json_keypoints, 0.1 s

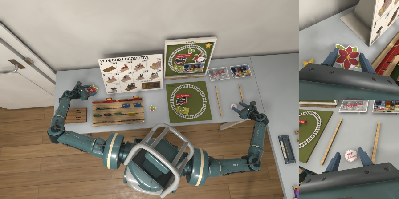R 509 -515 53, 53 47 -71, 66 -75 1, 55. L 446 536 48, 56 -42 -71, -60 -80 0, 63. Base. Camera 40 20 1398, 29 6 -96, 18 -98 -1
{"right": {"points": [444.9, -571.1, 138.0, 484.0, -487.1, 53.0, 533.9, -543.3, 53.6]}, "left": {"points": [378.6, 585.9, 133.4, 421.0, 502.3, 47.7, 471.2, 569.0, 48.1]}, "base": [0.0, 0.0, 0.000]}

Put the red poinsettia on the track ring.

{"right": {"points": [444.7, -571.3, 138.1, 483.8, -487.3, 53.1, 533.8, -543.6, 53.7]}, "left": {"points": [372.4, 584.3, 190.4, 415.9, 502.7, 104.7, 463.0, 564.2, 105.0]}, "base": [0.0, 0.1, 0.000]}
